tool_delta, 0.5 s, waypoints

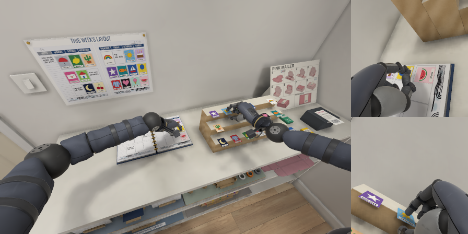R 268 444 520, -36 71 61, -22 -70 68, 10, tips 15 29 124, 15 64 126, 7 44 74, -10 40 66, -21 39 60. L -17 556 462, 2 100 3, -55 3 -84, 0, tips 33 -78 95, 29 -110 121, 6 -41 64, -10 -37 59, -22 -38 54. Base. Head -9 42. Camera 605, 0 67 74, 100 0 0

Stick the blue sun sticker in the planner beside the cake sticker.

R500502503499500500490t500508500i502489500m500500500r500500500l501500500 L396475497501499499500t500500500i500500500m500500500r500500500l500500501 B500500500
